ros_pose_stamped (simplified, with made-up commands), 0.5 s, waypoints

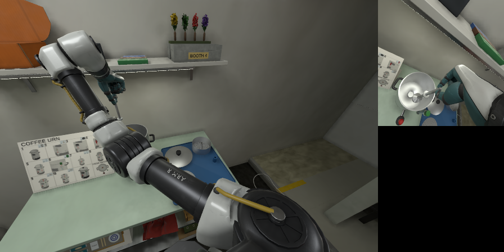R 636 -207 521, 0 0 -100, 78 -63 0, 0, tips 15 37 124, 16 56 125, 7 45 63, -10 42 56, -22 42 51. Base. Head -46 35. Camera 62 -65 747, 56 -59 -58, -72 -69 1
pose: {position: {x: 0.6362, y: -0.2068, z: 0.5212}, orientation: {x: 0.902, y: 0.432, z: 0.002, w: 0.002}}
gripper: {position: 0.0000}
thumb: {thumb_x: 0.0151, thumb_y: 0.0366, thumb_z: 0.1242}
index: {index_x: 0.0160, index_y: 0.0563, index_z: 0.1253}
middle: {middle_x: 0.0068, middle_y: 0.0451, middle_z: 0.0630}
ring: {ring_x: -0.0105, ring_y: 0.0422, ring_z: 0.0560}
little: {little_x: -0.0219, little_y: 0.0417, little_z: 0.0509}
base: {forward: 0.0000, left: 0.0000, turn_left: 0.000}
head: {pan: -0.803, tilt: 0.603}

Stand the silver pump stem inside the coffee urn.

pose: {position: {x: 0.6510, y: -0.2141, z: 0.3816}, orientation: {x: 0.902, y: 0.432, z: 0.002, w: 0.000}}
thumb: {thumb_x: 0.0169, thumb_y: 0.0497, thumb_z: 0.1199}
index: {index_x: 0.0179, index_y: 0.0446, index_z: 0.1210}
middle: {middle_x: 0.0067, middle_y: 0.0451, middle_z: 0.0629}
ring: {ring_x: -0.0107, ring_y: 0.0425, ring_z: 0.0559}
little: {little_x: -0.0214, little_y: 0.0417, little_z: 0.0508}
base: {forward: 0.0000, left: -0.0001, turn_left: 0.000}
head: {pan: -0.802, tilt: 0.604}
